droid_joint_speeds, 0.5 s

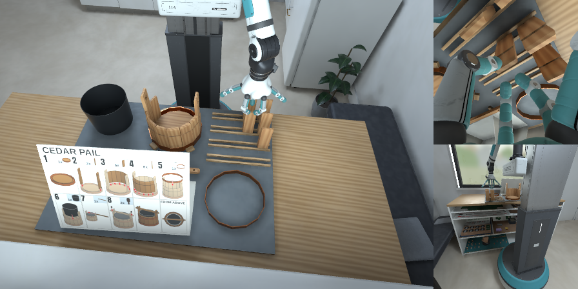R joints -30 40 103 0 37 34, 521 268 998, 0 -1 -100, 100 -7 0, 28, tips 0 -22 146, 113 -37 129, 13 18 146, -13 18 146, -112 -36 129. Torso joints 841. Base. Camera 1164 150 1704, -56 -1 -83, -3 100 2

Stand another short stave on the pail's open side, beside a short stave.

[0.00, 0.05, -0.02, 0.00, -0.03, 0.00, 0.87, 0.000, 0.009, 0.000, 0.000, 0.000, 0.000, -0.007, -0.009, 0.000, 0.006, -0.009, 0.000, 0.000, 0.000, 0.000, 0.000, 0.000, 0.000, 0.000]
